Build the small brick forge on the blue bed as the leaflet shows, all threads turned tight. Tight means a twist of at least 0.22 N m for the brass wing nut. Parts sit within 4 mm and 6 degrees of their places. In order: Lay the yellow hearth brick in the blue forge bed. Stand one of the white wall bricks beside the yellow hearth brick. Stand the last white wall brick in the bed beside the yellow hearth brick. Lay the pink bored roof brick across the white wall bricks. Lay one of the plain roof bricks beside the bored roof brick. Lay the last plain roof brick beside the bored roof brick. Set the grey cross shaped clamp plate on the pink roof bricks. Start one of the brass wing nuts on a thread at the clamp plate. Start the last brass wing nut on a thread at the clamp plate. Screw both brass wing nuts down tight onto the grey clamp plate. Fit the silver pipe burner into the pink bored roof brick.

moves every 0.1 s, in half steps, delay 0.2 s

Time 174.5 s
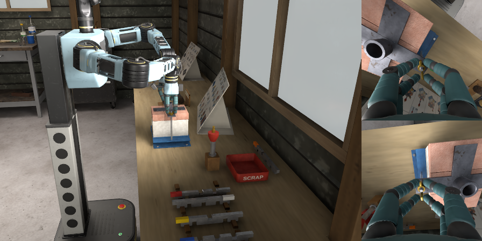C522 R490626593499600500518500598001t518491631i519509631m481509632r481490631e460566523 L484626637499600501460499592005t518509631i519488631m481491631r481511631e454551704

R498502502500658498500i500500499m500501499r500502500 L498500502500658500500t500496501m500504501
R498500500500660498500t500510497i500491496m500488495r500508497e500504500 L498500500500660500500t500499499i500502499m500501500r500498499e500506502
R498500500500660498500t500516493i500481490m500477489r500516491 L498500500500660500500t500495497i500510496m500506496r500490496
R498500500500660500500t500520490i500474485m500470484r500523486 L498500500500660500500t500490493i500519491m500515491r500480491
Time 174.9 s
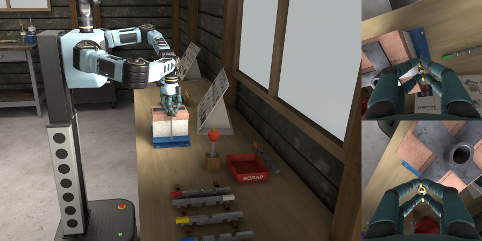C522 R490626594500600500581500558001t518490631i519508631m481511631r481493631e460567523 L484626637500600501535499594003t518505632i519486632m481494631r481514632e454553705

R496498500500660500500i500474484m500473484r500523486 L498498500500660500500t500484490i500527485m500523485r500472485e500504502
R496498500500660500500 L498498500500660500500i500526486r500474486
R496498500500660498500t500517491r500523486 L496498500500660498500t500485492i500525487
R496498500500662498500e502504504 L496496500500660498500e498504506
